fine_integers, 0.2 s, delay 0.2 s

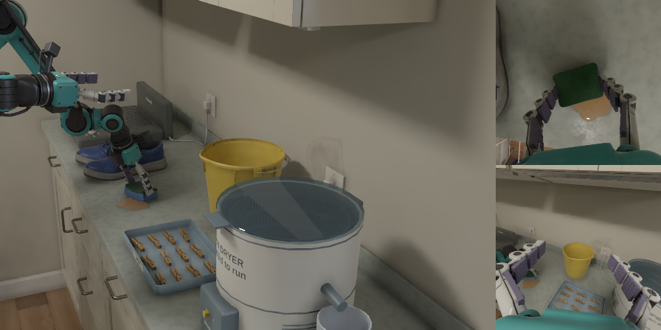R 429 -337 472, 93 36 -12, 35 -93 -11, 116. L 592 67 41, 31 11 -94, 33 -94 0, 80. Camera 134 -1599 787, 42 83 -36, 90 -44 3
42856,-33719,47205,-21190,-2784,-18492,11600,59170,6734,4137,-29971,-5127,-5150,8016

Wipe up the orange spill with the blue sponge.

42874,-33706,47203,-21186,-2795,-18505,11600,56500,5750,2319,-29969,-5126,-5155,7897
